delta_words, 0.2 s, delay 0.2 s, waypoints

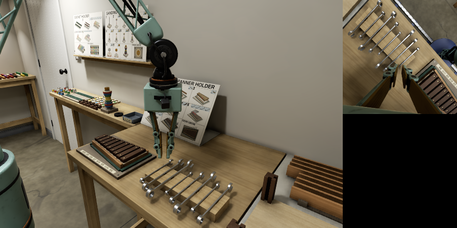R -28 387 673, -1 100 1, -100 -1 5, 16. Base. Camera 481, 0 34 94, 100 1 0

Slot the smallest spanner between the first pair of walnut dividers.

R right 60 near 30 tipnear 1 cw 26 tipright 1 close 1 B500500500
